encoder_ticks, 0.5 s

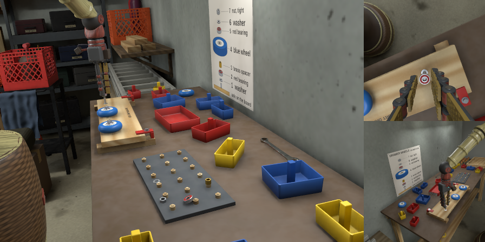R joints -43 18 30 81 0 50 72, 480 423 98, 0 0 -100, 49 87 0, 27. Torso joints 207. Base. Camera 274 -959 387, 35 88 -31, 92 -39 -7
1556,2255,2386,2975,2047,2618,2871,27,207,0,0,2048

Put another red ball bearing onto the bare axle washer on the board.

1554,2256,2383,2972,2048,2624,2873,27,207,0,0,2048
